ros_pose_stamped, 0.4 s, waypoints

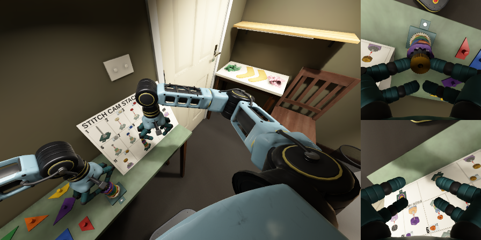R 444 -116 174, 0 0 -100, 14 99 0, 40, tips 19 -28 112, 19 28 112, -19 28 112, -19 -28 112. L 386 148 109, 0 0 -100, -58 81 0, 20, tips 19 17 109, 19 -19 109, -19 -9 105, -19 10 105. Base. Camera 122 -41 612, 58 -35 -74, -52 -85 0
right_pose: {position: {x: 0.4438, y: -0.1164, z: 0.1740}, orientation: {x: 0.068, y: 0.998, z: 0.001, w: 0.001}}
right_gripper: {position: 0.0396}
right_thumb: {thumb_x: 0.0186, thumb_y: -0.0281, thumb_z: 0.1123}
right_index: {index_x: 0.0186, index_y: 0.0277, index_z: 0.1120}
right_middle: {middle_x: -0.0186, middle_y: 0.0279, middle_z: 0.1122}
right_ring: {ring_x: -0.0186, ring_y: -0.0278, ring_z: 0.1120}
left_pose: {position: {x: 0.3863, y: 0.1483, z: 0.1094}, orientation: {x: 0.307, y: -0.952, z: -0.002, w: 0.002}}
left_gripper: {position: 0.0199}
left_thumb: {thumb_x: 0.0186, thumb_y: 0.0172, thumb_z: 0.1090}
left_index: {index_x: 0.0186, index_y: -0.0189, index_z: 0.1090}
left_middle: {middle_x: -0.0186, middle_y: -0.0095, middle_z: 0.1047}
left_ring: {ring_x: -0.0186, ring_y: 0.0103, ring_z: 0.1048}
base: {forward: 0.0000, left: 0.0000, turn_left: 0.000}

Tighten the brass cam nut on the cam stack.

right_pose: {position: {x: 0.4437, y: -0.1165, z: 0.1741}, orientation: {x: 0.068, y: 0.998, z: 0.001, w: 0.001}}
right_thumb: {thumb_x: 0.0186, thumb_y: -0.0282, thumb_z: 0.1124}
right_index: {index_x: 0.0186, index_y: 0.0276, index_z: 0.1121}
right_ring: {ring_x: -0.0186, ring_y: -0.0281, ring_z: 0.1121}
left_pose: {position: {x: 0.3879, y: 0.1458, z: 0.1099}, orientation: {x: 0.251, y: -0.968, z: -0.001, w: 0.002}}
left_gripper: {position: 0.0051}
left_thumb: {thumb_x: 0.0186, thumb_y: 0.0104, thumb_z: 0.1059}
left_index: {index_x: 0.0186, index_y: -0.0106, index_z: 0.1037}
left_middle: {middle_x: -0.0186, middle_y: -0.0097, middle_z: 0.1048}
left_ring: {ring_x: -0.0186, ring_y: 0.0098, ring_z: 0.1048}
base: {forward: 0.0002, left: -0.0002, turn_left: -0.001}
